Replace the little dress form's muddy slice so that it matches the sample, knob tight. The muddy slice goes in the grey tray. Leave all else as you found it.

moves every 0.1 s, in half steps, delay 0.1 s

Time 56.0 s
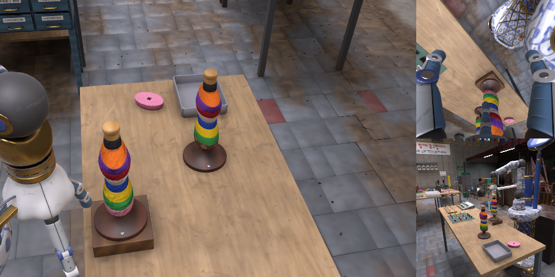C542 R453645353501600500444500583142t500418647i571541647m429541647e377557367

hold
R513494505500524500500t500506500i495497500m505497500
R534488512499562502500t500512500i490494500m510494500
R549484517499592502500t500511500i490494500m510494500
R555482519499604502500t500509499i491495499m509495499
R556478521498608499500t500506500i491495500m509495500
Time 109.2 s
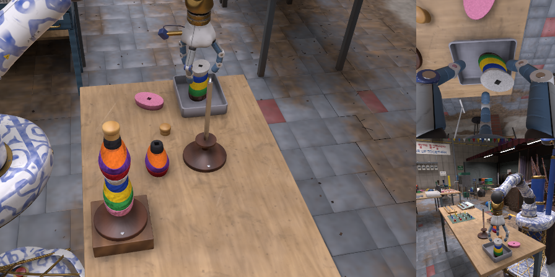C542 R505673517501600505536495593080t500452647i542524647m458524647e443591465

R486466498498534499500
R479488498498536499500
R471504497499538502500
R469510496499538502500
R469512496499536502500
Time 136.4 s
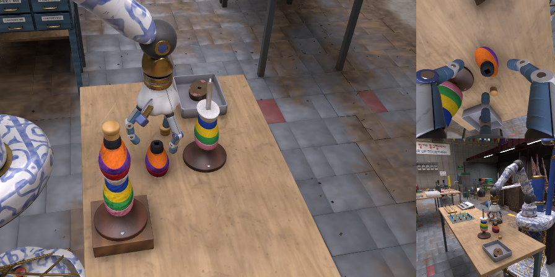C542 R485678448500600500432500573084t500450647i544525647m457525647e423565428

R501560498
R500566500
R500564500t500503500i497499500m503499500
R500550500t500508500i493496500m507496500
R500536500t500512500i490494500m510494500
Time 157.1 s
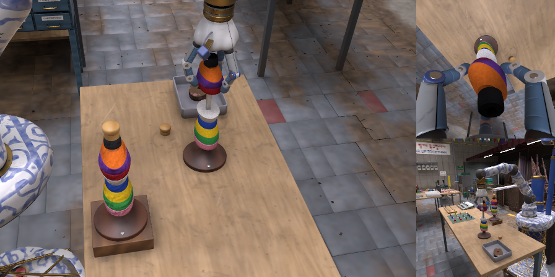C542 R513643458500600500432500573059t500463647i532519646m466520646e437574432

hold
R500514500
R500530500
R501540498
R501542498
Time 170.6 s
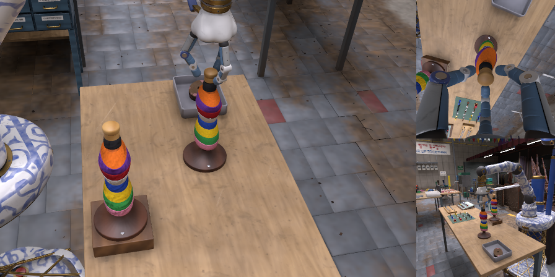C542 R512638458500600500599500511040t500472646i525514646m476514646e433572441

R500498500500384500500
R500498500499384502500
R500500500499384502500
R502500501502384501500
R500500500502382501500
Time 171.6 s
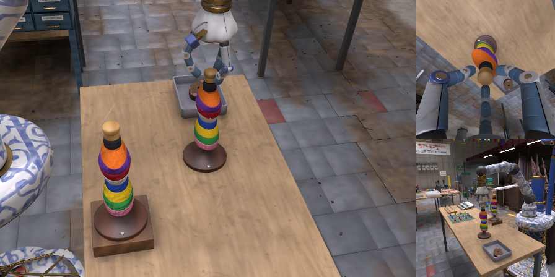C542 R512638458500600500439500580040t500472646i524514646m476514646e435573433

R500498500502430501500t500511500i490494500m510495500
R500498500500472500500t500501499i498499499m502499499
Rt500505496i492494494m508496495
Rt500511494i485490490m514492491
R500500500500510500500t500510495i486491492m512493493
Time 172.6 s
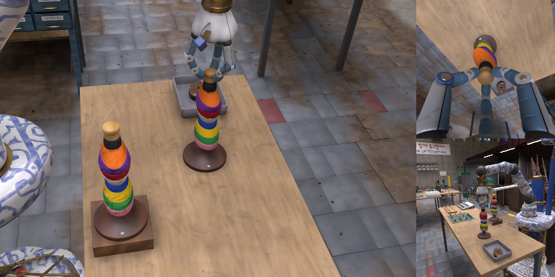C542 R513638458500600500453500588024t500480645i518510646m484510645e435573434

R498498499500624500500t500515493i481489488m516490490
R498498499500624500500i481489489
R500498500498624499500
R500498500498624499500
R499498502498624499500
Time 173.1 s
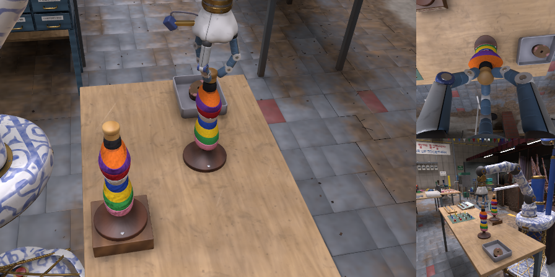C542 R513638458500600500549500587023t500480645i517510645m484510645e434572437

R499498502501624498500
R499498502501624498500
R499498502498624499500
R499498502498624499500
R499500502498624499500
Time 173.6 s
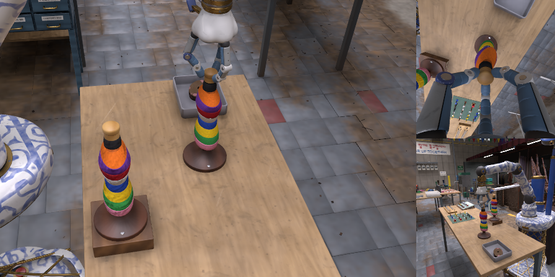C542 R513638458500600499598500482023t500480645i517510645m483510645e433573443

R499500502500624500500
R499498502500624500500i483487489m517490490
R499498502498624499500
R501498503498624499500
R501498503498624499500
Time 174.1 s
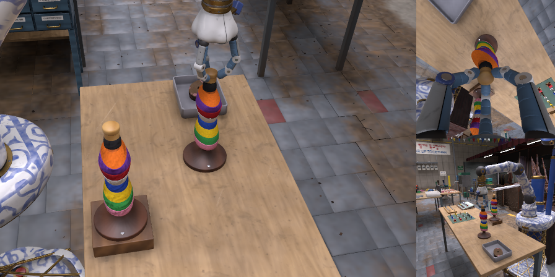C542 R512638458499600500538500407023t500480645i517510645m483510645e432573446

R501500503498624499500
R501500503498624499500e497500512
R502498501498624499500
R502498501498616499500t500510495i486490492m512491493
R500500500498572499500t500504499i495496498m504497498
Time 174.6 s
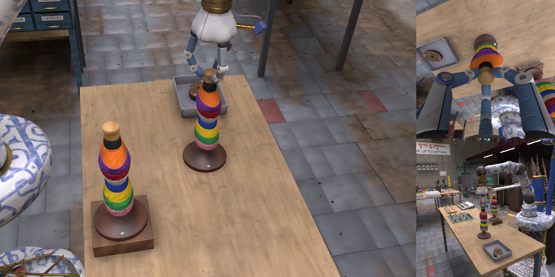C542 R512638458500600500433500426023t500481645i517510645m484510645e432574450

R500498500500516500500t500499500i501500500m499500500
R500498500500450500500t500499500i501500500m499501500
R500500500500402500500t500498500i501501500m498501500
R500500500500380500500t500498500i501501500m498501500
R501500498502378501500t500496500i502501500m497502500
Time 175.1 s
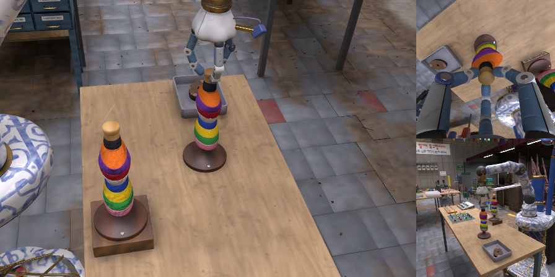C542 R512638459500600500436500423028t500479646i520512646m482511645e431573450

R501500498502378501500
R500500500502376501500i502501500
R500500500500376500500t500498501i502501500m498501501
R500500500500376500500t500498501i502501500m498501501
R500500500502378501500t500498501m498501501
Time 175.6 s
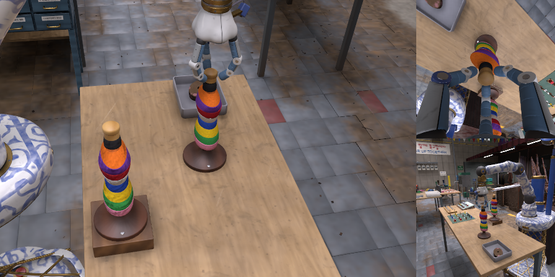C542 R512638458500600500540500409034t500475646i522513646m479513646e432572445

R500500500502378501500m498500500
R500498500502376501500t500499500i501500500
R500498500499376502500m499500500
R500500500500376500500
R500500500502376501500
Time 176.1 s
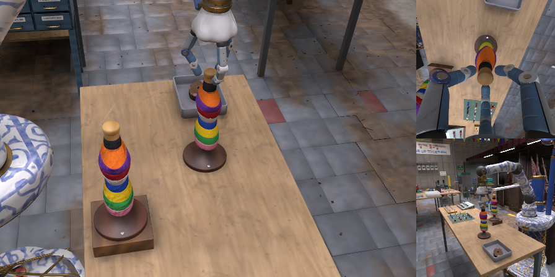C542 R512638458500600500600500496039t500473647i524514646m476514646e433572441

R498498499502378501500
R500500500500378500500
R500500500500376500500
R500500500499376502500
R501500498501378503500
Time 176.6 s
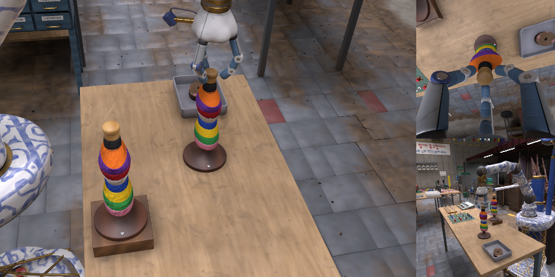C542 R512638459501600500547500588039t500472647i524514646m476514646e434572437

R500500500502378501500
R500500500502376501500
R500498500500376500500t500503500i498499500m502499500
R500500500500376500500t500508500i493496500m507496500
R500500500502386501500t500512500i490495500m510494500
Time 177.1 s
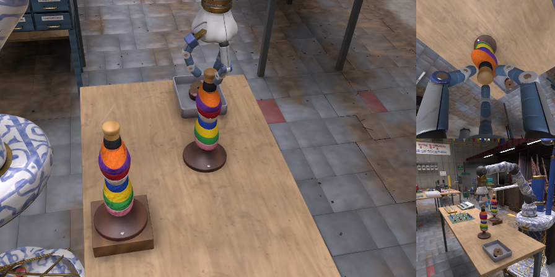C542 R512638458500600500442500581038t500473647i524513646m476514646e436573432

R500500500502426501500t500511500i490495500m510494500
Rt500504498i496498498m504498498
Rt500509494i488491492m512494492
Rt500515491i481487487m520490487
R500498500500508500500t500516491
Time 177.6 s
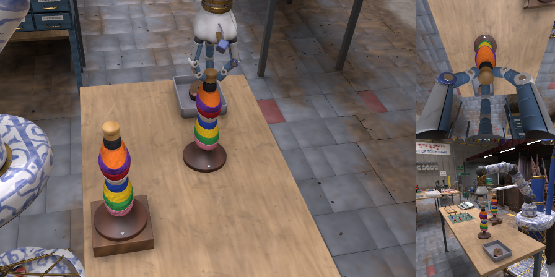C542 R513638458500600500408500539025t500480647i518511647m482510646e436573430

R500498500498550499500t500515492m518491489
R500498500498596499500
R498498499498618499500m517490490
R498498499501622498500
R498498499499624497500
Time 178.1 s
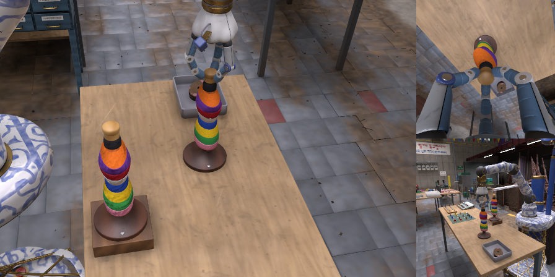C542 R513638458500600500443500582023t500480646i518510646m484510645e436573433

R499498502498626499500
R499498502500624500500
R499498502500624500500
R499498502500624500500
R499498502498624499500
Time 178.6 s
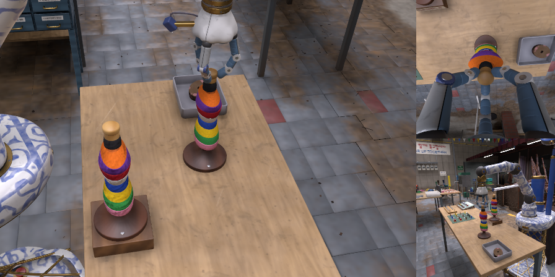C542 R513639458500600500549500587023t500480646i518510646m483509645e434572437

R499498502498624499500
R499498502498624499500
R499498502498624499500
R499498502499624497500
R499498502499624497500
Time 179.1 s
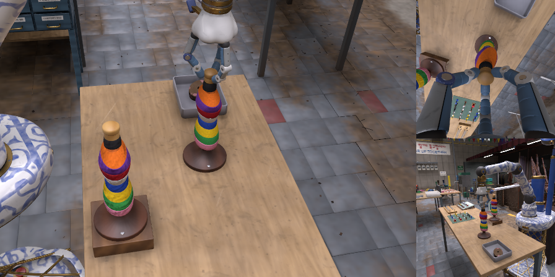C542 R512639458500600500600500494023t500480646i518510646m483509645e433572442

R499498502500624500500
R501498503500624500500
R501498503498624499500
R501498503498624499500
R502498501498624499500
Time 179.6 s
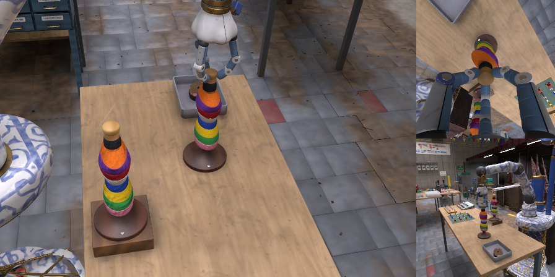C542 R512639458500600500527500404023t500480645i517510646m483510645e432573447

R502498501498624499500
R502498501498624499500i482487489m518491490
R500498500498624499500
R500498500499616497500t500511495i486490492m514493493
R500498500501572498500t500504499i495497498m505497498
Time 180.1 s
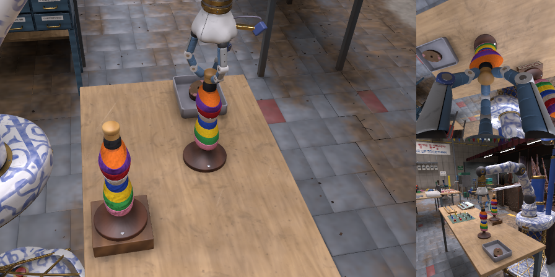C542 R512639458500600500433499426023t500481645i518510646m483510645e432574451

R500498500500516500500t500499500i500501500m499500500
R500498500499452502500t500499500i500501500m498500500
R500500500500404500500t500498500i501501500m498501500
R501500498502380501500t500498500m498501500
R500500500502376501500t500496500i503501500m497502500
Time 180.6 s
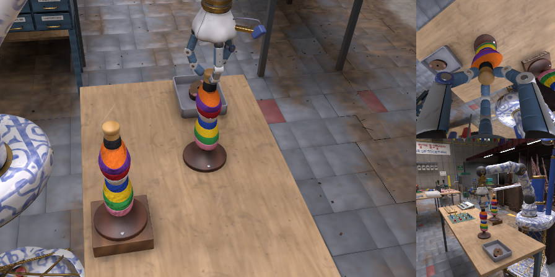C542 R512638458500600500435500424028t500479646i520512646m481511646e431574451

R500500500502376501500
R500498500500376500500m498502500
R501498498500376500500t500498500i502501500m498502500
R500500500502378501500t500498500i502501500
R500500500502378501500m498501500
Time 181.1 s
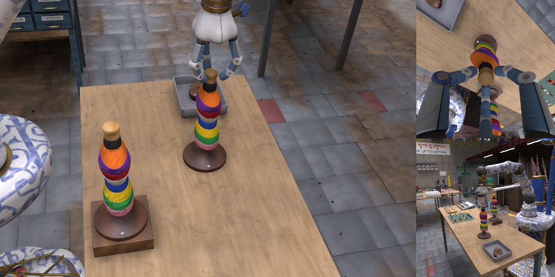C542 R512638458500600499541499409035t500474646i522513646m478513646e432573446

R500500500502376501500
R500500500502376501500
R500500500500376500500
R500500500500378500500
R500498500499378502500
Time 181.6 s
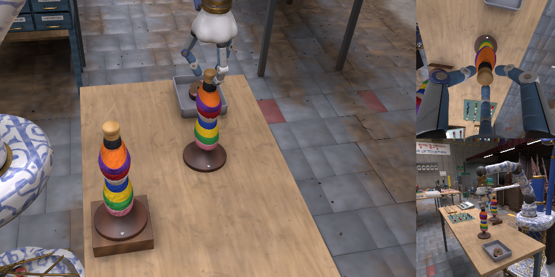C542 R513638458500600500600500496039t500473646i524514646m476514646e433572441

R500498500501376503500
R500500500502376501500
R500500500502378501500
R501500498500378500500
R500500500500376500500t500499501m500500501
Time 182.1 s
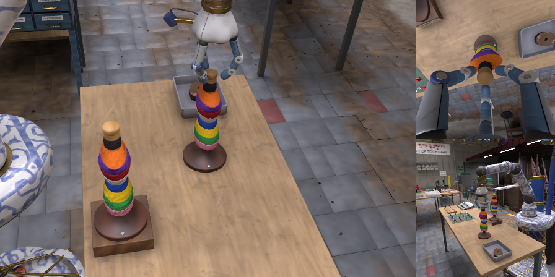C542 R512638458500600500548500588039t500473646i524514646m476514646e434572437

R500500500502376501500
R498498499502376501500
R500500500500378500500t500503500i498499500m502499500
R500500500500378500500t500509500i493496500m507496500
R500500500500384500500t500513500i490494500m511494500
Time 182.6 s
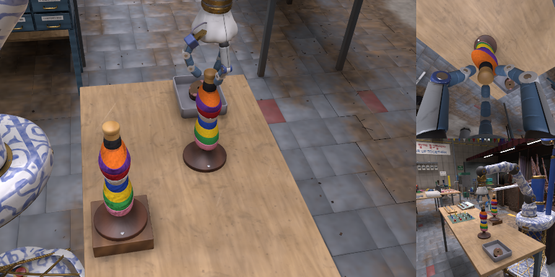C542 R512638458500600500442500581039t500472647i524514646m476514647e435572433

R500498500500426500500t500511500i490494500m510494500
R500498500500472500500t500504497i495497497m505497497
Rt500510494i488492492m513493492
Rt500516490i480488486m520489486
R500498500500508500500
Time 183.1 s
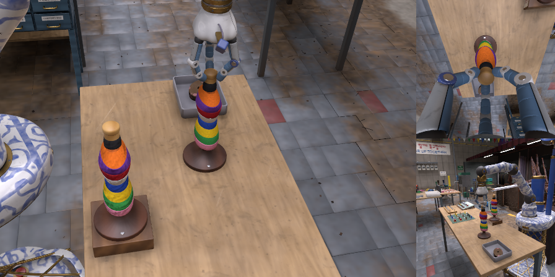C542 R513638458500600499408500539025t500480647i518511647m482510647e436573431

R499498502500550500500
R499498502500596500500t500512494i484490491m516491491
R499498502500618500500t500513493i482490490m516490490
R500498500498622499500t500516492i480490488m518489489
R500498500498624499500
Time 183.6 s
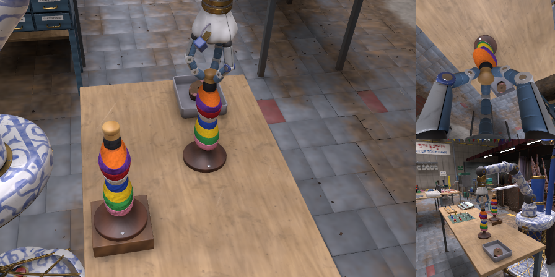C542 R513639458500600500443500582024t500480646i518509646m483510646e435573433

R500498500499626497500i480490489
R499498502501624498500
R499498502500624500500
R499498502500624500500
R499498502498624499500
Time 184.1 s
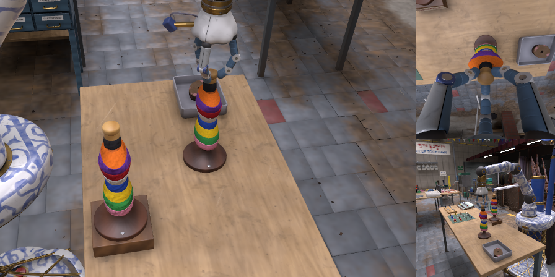C542 R513639458500600500549500587023t500480646i518509646m483510646e434572437

R499498502498624499500
R499498502500624500500
R499498502500624500500
R499498502498624499500
R501498503498624499500
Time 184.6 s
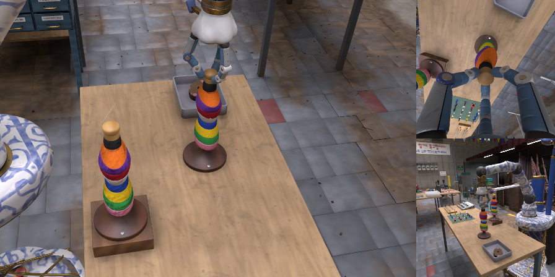C542 R512639458500600500600500494023t500480646i518509646m483510646e433572442

R501498503498624499500
R500498500498624499500
R500498500498624499500e498502510
R500498500498624499500
R500498500501624498500
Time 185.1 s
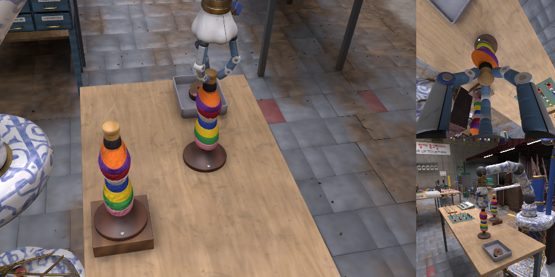C542 R512639458500600500538500407023t500481646i517510646m483510646e432573446

R500498500498624499500
R500498500498624499500
R500498500498624499500
R500498500498616499500t500511495i485492492m514491492
R500498500500572500500t500504499i495497498m505497498
